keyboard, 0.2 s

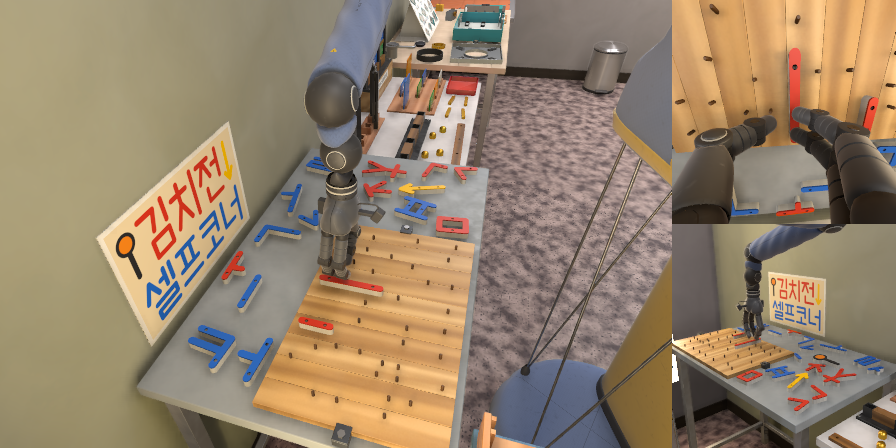R -19 657 692, -3 100 -5, -40 -6 -91, 18, tips 0 -21 176, 15 20 178, -15 20 178. Base. Camera 724, -3 62 78, 100 5 0

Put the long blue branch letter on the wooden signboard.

> a18 r5 w42 e10 index 0 1 0
